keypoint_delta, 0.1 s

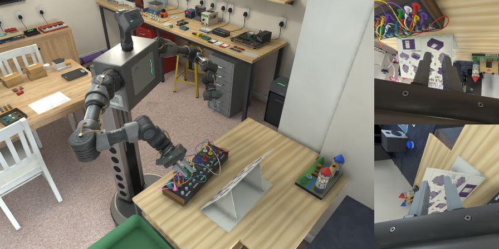R -11 930 854, 64 71 -29, -75 66 -3, 25. L 162 1061 1496, 18 71 -68, 97 0 26, 20. Base. Camera 2115, -1 62 79, 100 2 0

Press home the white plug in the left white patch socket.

R500500500 L502499501499501500499501500 B500500500
